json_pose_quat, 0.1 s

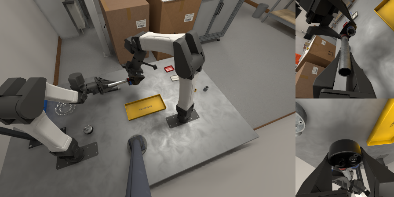R 360 -101 96, -12 50 -86, -98 -19 3, 64. L 352 28 117, 19 -96 -19, -50 7 -86, 19. Camera -96 -22 630, 48 -17 -86, -33 -94 0
{"right": {"position": [0.360, -0.101, 0.096], "rotation": [0.158, -0.742, 0.617, 0.212], "gripper": 0.064}, "left": {"position": [0.352, 0.028, 0.117], "rotation": [0.096, 0.262, -0.726, 0.629], "gripper": 0.019}}

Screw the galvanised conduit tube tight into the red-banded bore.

{"right": {"position": [0.361, -0.100, 0.096], "rotation": [0.160, -0.741, 0.616, 0.212], "gripper": 0.054}, "left": {"position": [0.353, 0.028, 0.118], "rotation": [-0.038, 0.107, -0.764, 0.636], "gripper": 0.009}}
